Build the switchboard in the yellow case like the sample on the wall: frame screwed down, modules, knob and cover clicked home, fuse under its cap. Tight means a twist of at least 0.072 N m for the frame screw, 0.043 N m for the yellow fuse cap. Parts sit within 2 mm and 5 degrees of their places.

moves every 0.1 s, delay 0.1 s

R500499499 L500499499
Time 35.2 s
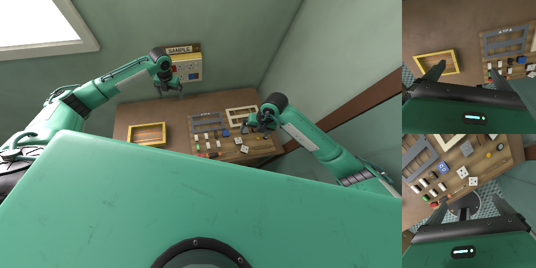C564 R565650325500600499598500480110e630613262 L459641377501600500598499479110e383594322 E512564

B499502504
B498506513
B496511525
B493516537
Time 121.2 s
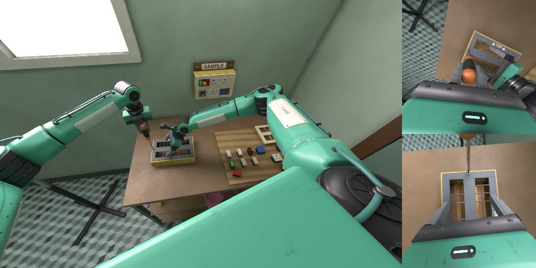C549 R449659363443582497479490597100e564573357 L430623363500600500597500524029e380574284 E476549

L500502499500553499500
L500502499500553499500e500495501
L500502499500553499500
L500502499500553499500
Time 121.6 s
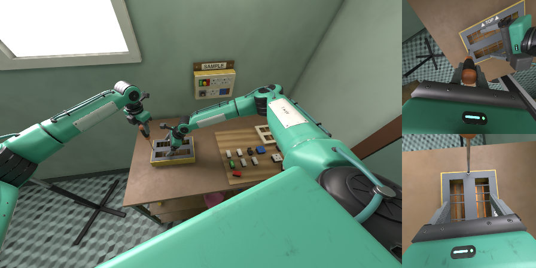C549 R449659363443582497479490597100e564573357 L430623363500600499578500437029e379571285 E476549

L501502499501553499500
L501502499501553499500e500496501
L500502499500554499500
L500502499500553499500
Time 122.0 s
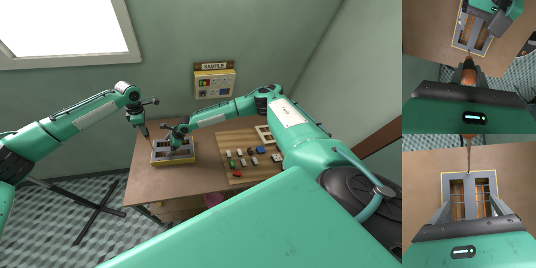C549 R449659363443582497479490597100e564573357 L430623363500600499507499400029e379569285 E476549

L501502499500553499500
L500502499500553499500e500497500
L500502499500554499500
L500502498500554499500
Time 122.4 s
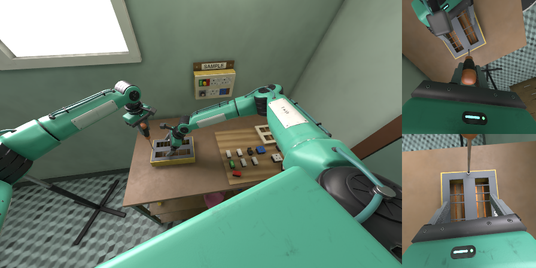C549 R449659363443582497479490597100e564573357 L430623363500600499432499427029e379567285 E476549

L500502498501553499500
L500502498500553499500e500498500
L500502499500553499500
L500501499500549499500
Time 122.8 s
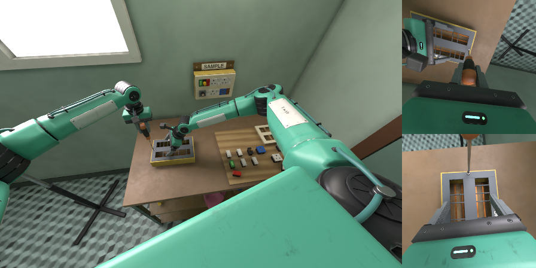C549 R449660363443582497479490597100e564573357 L430623363500600500400500500029e379566285 E476549

L500497499500531500500
L500493499500507500500
L500493499501479500500e501495502
L500496498501457500500
